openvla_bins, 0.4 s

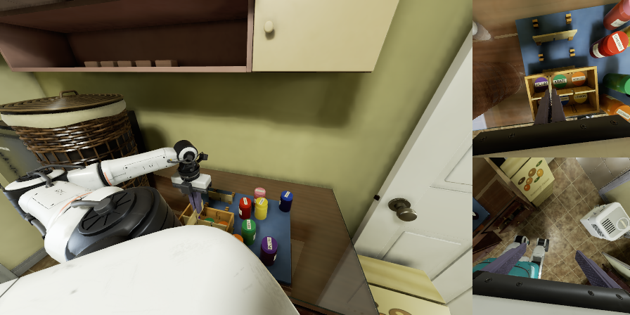R 303 259 -76, 0 88 48, 42 44 -79, 128. L -153 203 621, 1 85 52, 96 13 -24, 3. Base. Head 65 29. Camera 582, 0 -88 -48

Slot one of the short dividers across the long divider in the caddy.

128 128 128 128 128 128 255 128 136 135 119 126 131 0 128 128 128 128 128
